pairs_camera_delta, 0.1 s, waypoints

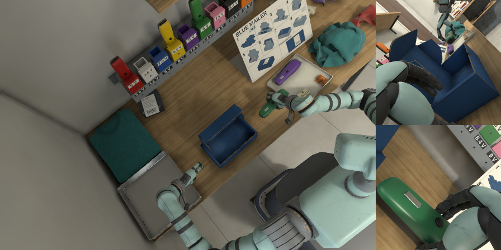R 395 -100 1205, 5 19 98, -68 -71 17, 41, tips 13 12 105, 19 65 105, 4 67 105. L 44 212 1158, 43 -3 90, -46 86 24, 53, tips 13 -6 105, 18 -72 106, 4 -72 105. Base. Camera 1268, -19 -34 -92

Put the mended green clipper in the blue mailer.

R: position x=-33 y=+50 z=-14 rotation rx=-0.3 ry=-0.6 rz=-2.1 grip=-14 thumb thumb_x=+2 thumb_y=+32 thumb_z=-9 index index_x=-1 index_y=-21 index_z=-5 middle middle_x=+0 middle_y=-12 middle_z=-3 | L: position x=+0 y=+0 z=+0 rotation rx=-0.2 ry=+0.1 rz=-0.5 grip=+1 thumb thumb_x=+0 thumb_y=+0 thumb_z=-1 index index_x=+0 index_y=+0 index_z=+0 middle middle_x=+0 middle_y=-1 middle_z=+0 | base forward=+0 left=+0 turn_left=+0.0
